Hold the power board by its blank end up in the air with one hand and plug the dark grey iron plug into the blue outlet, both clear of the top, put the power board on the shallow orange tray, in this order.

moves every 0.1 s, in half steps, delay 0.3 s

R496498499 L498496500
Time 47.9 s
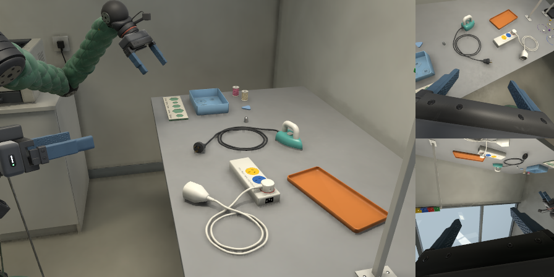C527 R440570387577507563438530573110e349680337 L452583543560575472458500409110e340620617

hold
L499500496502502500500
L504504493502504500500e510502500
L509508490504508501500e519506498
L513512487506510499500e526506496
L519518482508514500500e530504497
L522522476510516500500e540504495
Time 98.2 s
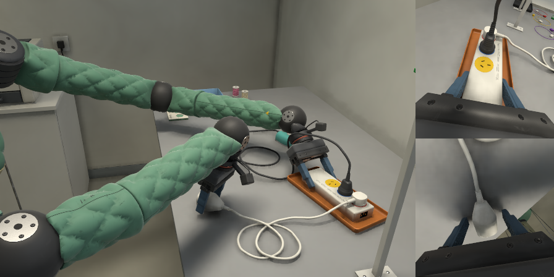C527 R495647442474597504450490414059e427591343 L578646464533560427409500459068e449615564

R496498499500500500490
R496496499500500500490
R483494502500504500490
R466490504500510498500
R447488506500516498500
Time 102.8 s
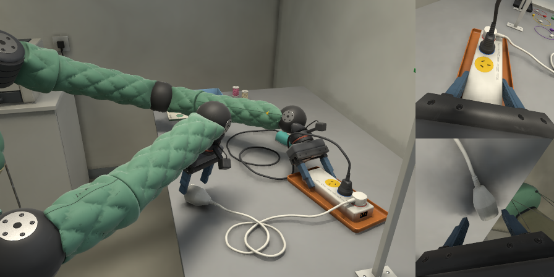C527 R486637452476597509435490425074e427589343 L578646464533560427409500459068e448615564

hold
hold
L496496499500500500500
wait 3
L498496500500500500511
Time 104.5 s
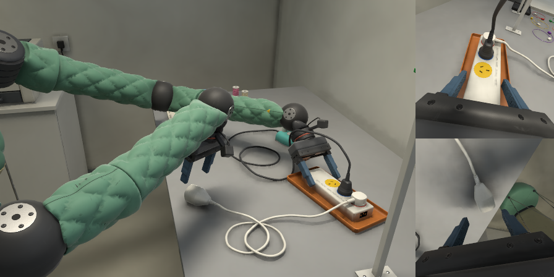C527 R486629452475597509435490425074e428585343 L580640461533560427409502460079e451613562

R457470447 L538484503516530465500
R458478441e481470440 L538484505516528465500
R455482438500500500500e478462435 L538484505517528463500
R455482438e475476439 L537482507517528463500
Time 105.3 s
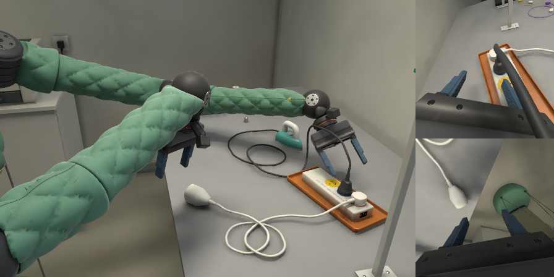C527 R471617434476597509435491425074e419576319 L596631461533559427412548500079e461608547

R458482443 L535442533514524466500
R459486447 L531432542513522472500
R465488457 L525434541511516480500
R473490465 L517446533508512485500
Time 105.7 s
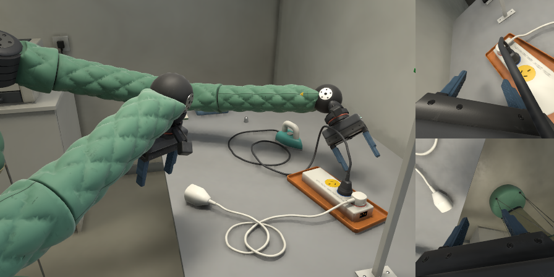C527 R462614421476597509435491425074e412575306 L605625464533559427430568523079e465603541

R480492473 L511460523505508489500
R486492482 L507470516504504493500
L501484506503502497500
hold
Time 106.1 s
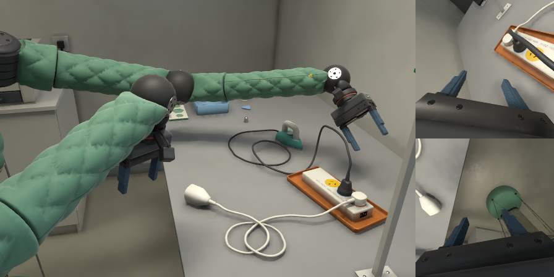C527 R456612413476597509435491425074e406575299 L610613472533559427444575535079e468595539

L498496500
hold
hold
hold
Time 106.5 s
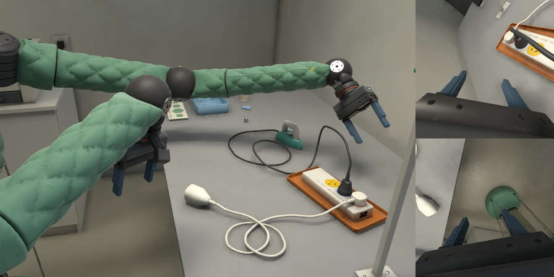C527 R455611411476597509435491425074e406575298 L611611473533560427446576537079e469594539

hold
hold
hold
hold
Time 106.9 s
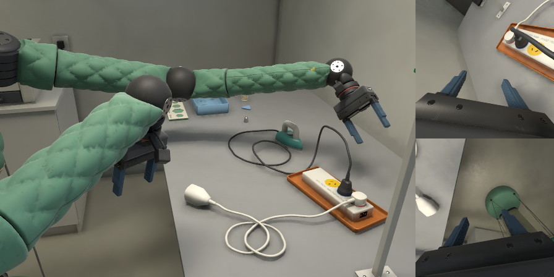C527 R455611411476597509435491425074e406575298 L611611473533560427446576537079e469594539

hold
hold
hold
hold
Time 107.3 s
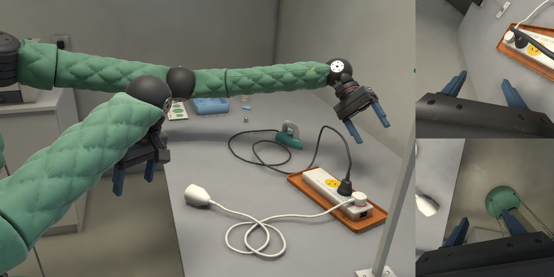C527 R455611411476597509435491425074e406575298 L611611473533560427446576537079e469594539

done
